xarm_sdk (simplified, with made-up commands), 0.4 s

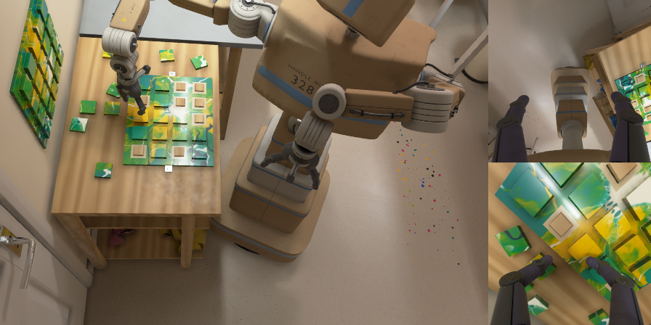R 216 -561 57, 0 1 -100, 35 94 1, 53, tips 0 -35 146, 0 34 147. L 346 -3 295, 0 0 -100, 0 -100 0, 126, tips 0 75 146, 0 -74 147. Base. Camera 892 -63 1328, -45 -6 -89, -38 92 14
right.set_servo_cartesian([216.0, -560.8, 56.8, 179.5, -0.2, 159.3])
right.set_gripper_position(355)
right.move_thumb(0.0, -35.1, 145.9)
right.move_index(0.0, 34.1, 146.8)
left.set_servo_cartesian([346.5, -3.0, 295.2, -179.9, 0.1, 0.0])
left.set_gripper_position(850)
left.move_thumb(0.0, 74.6, 146.0)
left.move_index(0.0, -74.1, 146.5)
base.move(0.0, 0.0, 0.0)

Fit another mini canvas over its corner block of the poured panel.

right.set_servo_cartesian([254.4, -677.0, 56.2, 180.2, -0.2, 194.4])
right.set_gripper_position(352)
right.move_thumb(0.0, -35.3, 145.9)
right.move_index(0.0, 34.0, 146.9)
left.set_servo_cartesian([346.4, -3.0, 295.3, -179.9, 0.2, 0.0])
